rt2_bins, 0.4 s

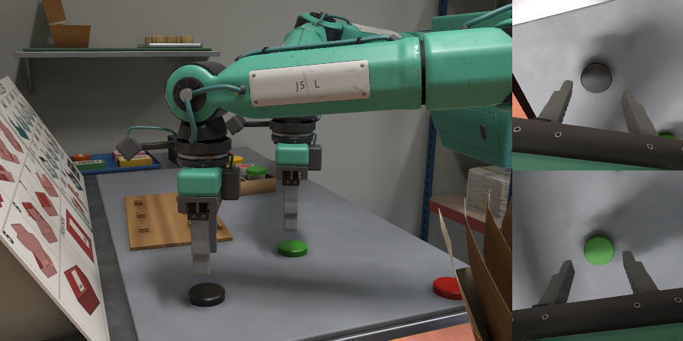R 578 240 72, 0 0 -100, -24 -97 0, 62. L 724 370 71, 0 0 -100, -22 -98 0, 62. Base. Camera 770 993 332, -17 -96 -23, -98 18 0

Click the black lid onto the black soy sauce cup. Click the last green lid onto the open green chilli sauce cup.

0 125 128 100 128 128 128 110 128 129 101 128 128 128 110 128 128 128
